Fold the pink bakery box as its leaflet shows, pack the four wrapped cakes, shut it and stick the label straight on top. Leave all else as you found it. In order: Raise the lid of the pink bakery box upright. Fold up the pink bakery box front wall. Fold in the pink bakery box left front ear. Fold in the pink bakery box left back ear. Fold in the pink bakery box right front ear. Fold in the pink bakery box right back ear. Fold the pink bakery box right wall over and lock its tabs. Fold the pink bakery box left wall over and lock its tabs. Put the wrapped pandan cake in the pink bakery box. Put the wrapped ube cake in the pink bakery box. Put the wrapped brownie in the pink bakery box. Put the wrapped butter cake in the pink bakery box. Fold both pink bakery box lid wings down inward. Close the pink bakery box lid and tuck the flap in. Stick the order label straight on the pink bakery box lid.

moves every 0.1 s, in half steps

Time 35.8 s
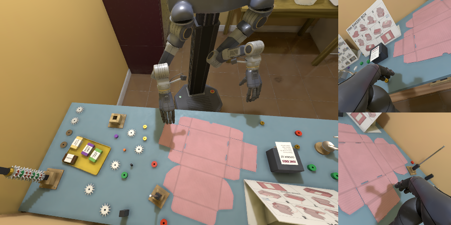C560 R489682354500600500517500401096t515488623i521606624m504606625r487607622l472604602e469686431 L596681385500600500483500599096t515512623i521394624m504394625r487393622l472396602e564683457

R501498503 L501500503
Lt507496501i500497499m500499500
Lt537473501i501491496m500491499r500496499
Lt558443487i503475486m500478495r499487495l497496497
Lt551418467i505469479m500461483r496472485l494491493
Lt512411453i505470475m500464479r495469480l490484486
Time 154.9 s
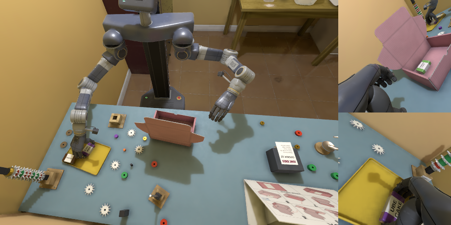C560 R367713312500600500460500408072t515502624i521589626m504588626r488589622l473585609e354684408 L548681350480595476563531571061t515492624i521415626m504415625r487415622l472412609e582673448

Ri500496500m500501500r500496500l500495500
Ri500496500r500496500
Rt500503500i500501500m500499500r500496500l500503500
Rt500508501i500499500m500497500r500500499
Rt500510501
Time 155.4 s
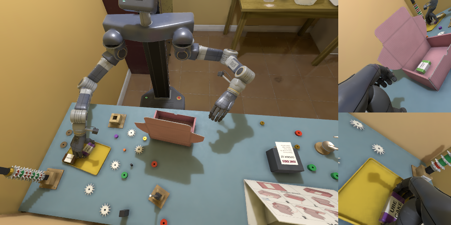C560 R367713312500600500460500408070t515503625i521588626m504588626r488587621l473586609e354684408 L548681350480595476563531571061t515492624i521415626m504415625r487415622l472412609e582673448

R499500502i500497500r500499500
R499504502t500506500m500498499l500499500
R499506502i500496500
R499506502
R499506502t500506500i500496500m500497500r500498500e497496501
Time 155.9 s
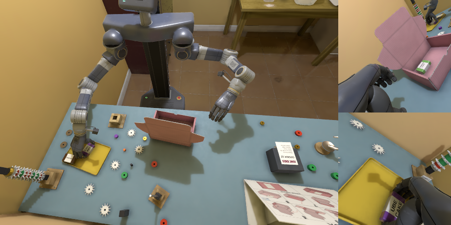C560 R367713311500600500461500408067t515505625i521587625m504587625r488587622l473585609e354684408 L549681350480595476563531571061t515492624i521415626m504415625r487415622l472412609e582673448

Ri500496500l500499500
Rt500506500
Rt500507500i500496500r500498500l500499500
Rm500497500l500499500
Ri500496500
R501500503
R501480503
R502458504t500507500i500496500m500497500r500498500l500499500
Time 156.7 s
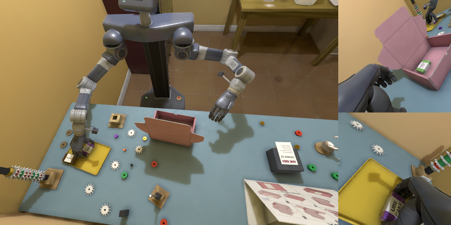C560 R367710312500600500460500408064t515506625i521585625m504585625r488585622l473583609e353683408 L548681350480595477563531571061t515492624i521415626m504415625r487415622l472412609e582673448

R504446505
R509444511500498500500
R528442526500490500500
R553442543500480500500e489484505
R580442561500468500500e487488508
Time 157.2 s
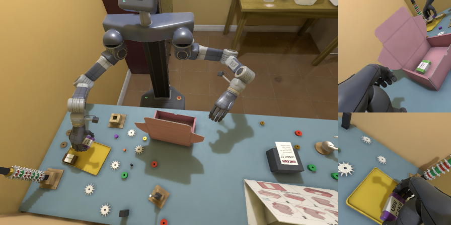C560 R376695318500600499471499404063t515507624i521585625m504584625r487584622l473582609e352678407 L548681350480595477563531571061t515492624i521415626m504415625r487415622l472412609e582673448

R599448576501460498500e491494506
R602460578501458498500t500507500i500496500m500497500r500498500l500499500e498502503
R600472574500458500500e504502498
R599482576502454501500e509506494
R597486577503452499500e510508492
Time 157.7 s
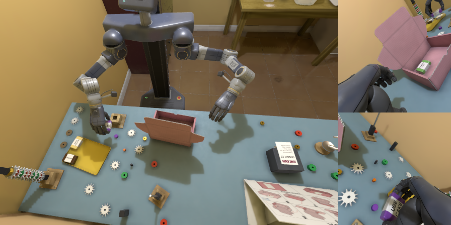C560 R404686339499600499512499401062t515507625i521584625m504584625r487583622l473581609e351678408 L548681350480595477563531571061t515492624i521415626m504415625r487415622l472412609e582673448

R597488577501450498500e511506491
R599490576501448498500e517504485
R600492570501448498500e526502476
R603494562501448498500e533500469
R605496548501452498500
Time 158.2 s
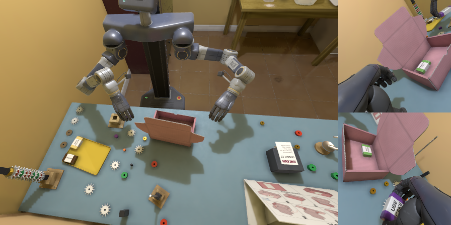C560 R432684358500600499557500418061t515508625i521584625m504584625r487583622l473581609e356679403 L548681350480595476563531571061t515492624i521415626m504415625r487415622l472412609e582673448

R609498535501456498500
R616500520501458498500
R624502506500458500500e581480448
R631504494500458500500e591478450
R636506487501460498500e601482457
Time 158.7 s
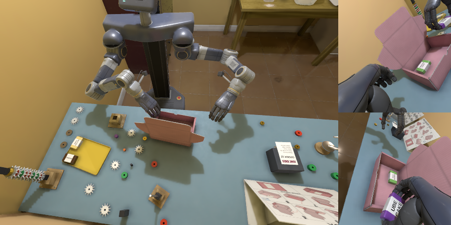C560 R467685360499600500585501448061t515508625i521584625m504583625r487583622l473581609e377674389 L549681350480595476563531571061t515492624i521415626m504415625r487415622l472412609e582673448

R633510481499464497500e603480465
R625512475498468499500
R610514475498472499500
R593518476498476499500
R568530478499484497500
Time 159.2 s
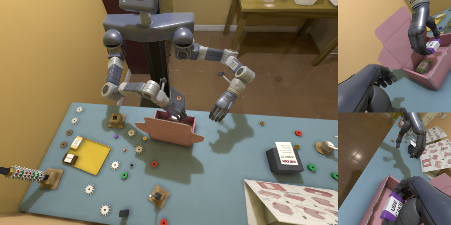C560 R498689354499600501596501474061t515508625i521584625m504583625r487583622l473581609e405670383 L549681350479595476563531571061t515492624i521415626m504415625r487415622l472412609e582673448

R546544478499490497500
R529562481
R519574486498498499500e512528508
R509568494
R500556500
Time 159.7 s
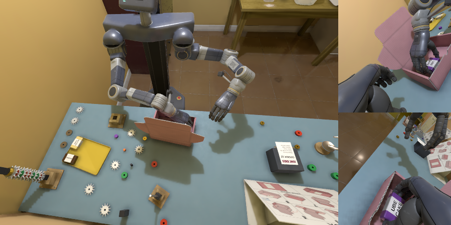C560 R505707350500600501597501477061t515508625i521584625m504583625r487583622l473581609e412676385 L549681350480595476563531571061t515492624i521415626m504415625r487415622l472412609e582673448

R498544503498500499500
R497534501t499507500i500496500r500498500l500499500
R499518502
Rt499505500i500497500r500499500
Rt500502500i500499500m500499500
Rt501499500i500501500m500501500r500501500l500502500
Rt501498500i500503500m500503500r500503500l500503500
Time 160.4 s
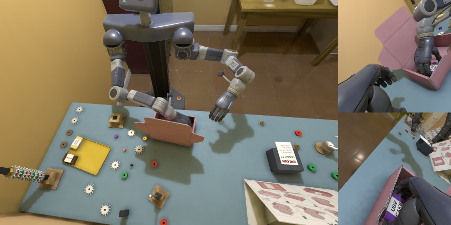C560 R505713350500600500597500477062t515507625i521584625m504584625r487583622l472581609e411680386 L549681350479595476563531571061t515492624i521415626m504415625r487415622l472412609e582673448

Rt500497500i500504500m500504500r500504500l500503500
Rt500496500i500505500m500505500r500505500l500504500
Rt500493500i500508500m500508500r500509500l501509499
Rt500495500
Rl501506499
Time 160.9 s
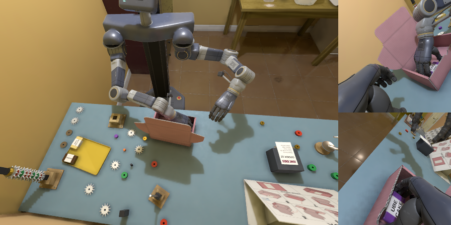C560 R505713350500600500597500477078t515500625i521593625m504593625r487593622l473592608e411680386 L549681350479595476563531571061t515492624i521415626m504415625r487415622l472412609e582673448

Rl499504498
hold
Rl499503499
Rl500499501
Rl501499501
